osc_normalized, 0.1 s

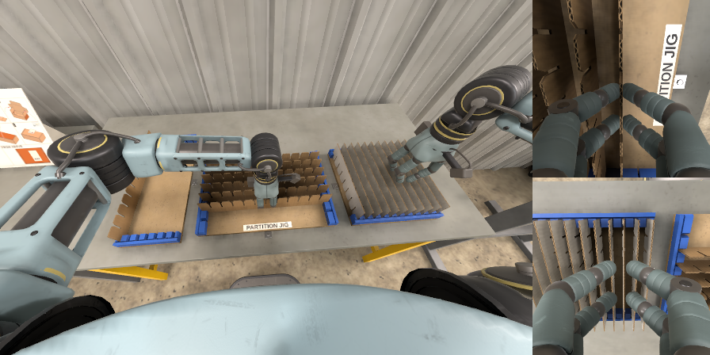R 364 -379 202, 0 1 -100, -1 100 1, 9, tips 19 -12 131, 19 13 131, -19 13 131, -19 -13 131. L 378 -24 70, 0 0 -100, -100 1 0, 0, tips 19 7 131, 19 -7 131, -19 -7 131, -19 7 130. Base. Head -4 57. Camera 122 -7 593, 54 -4 -84, -7 -100 0

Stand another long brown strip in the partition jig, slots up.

[0.000, 0.000, 0.000, 0.000, 0.000, 0.000, 0.84, 0.000, 0.000, 0.000, 0.000, 0.000, 0.000, 0.000, 0.000, 0.000, 0.000, 0.000, 0.000, 0.000, 0.000, 0.000, 0.000, 0.000, 0.000, 0.97, 0.000, 0.014, 0.001, 0.000, -0.014, 0.000, 0.000, -0.014, 0.000, 0.000, 0.015, 0.002, 0.000, 0.000, 0.000, 0.000, 0.000]
